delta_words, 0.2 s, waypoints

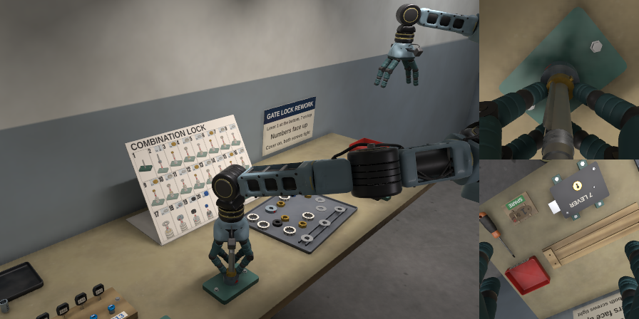R 552 281 1378, 0 100 0, -95 0 -30, 112, tips 19 -66 131, 19 66 131, -19 66 131, -19 -66 131. L -7 614 791, 2 100 -1, -100 2 -2, 19, tips 19 19 131, 19 -17 131, -19 -7 127, -19 6 127. Base. Camera 660, 1 39 92, 100 -2 0

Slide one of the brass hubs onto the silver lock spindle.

R right 0 tipaway 0 L down 4 tipaway 0 close 15t500491497i500515494m500503499r500497498
